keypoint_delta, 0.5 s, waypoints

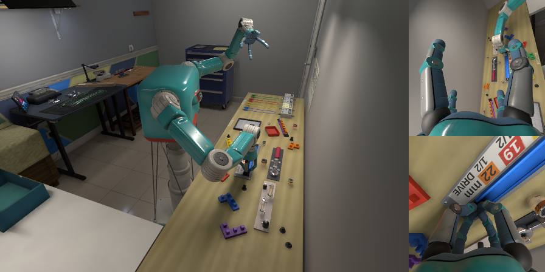R 204 719 858, 0 100 1, 93 1 -37, 8, tips 0 -9 122, 10 0 122, 0 12 122, -8 0 122. L 264 200 1244, 12 42 -90, -99 -5 -15, 126, tips 0 73 123, 73 0 123, 0 -73 123, -73 0 123. Base. Camera 745, -1 52 85, 100 2 0

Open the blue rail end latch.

R484496462534489562520489568t500527478i463500465m500465470r535500466 L500500500 B500500500
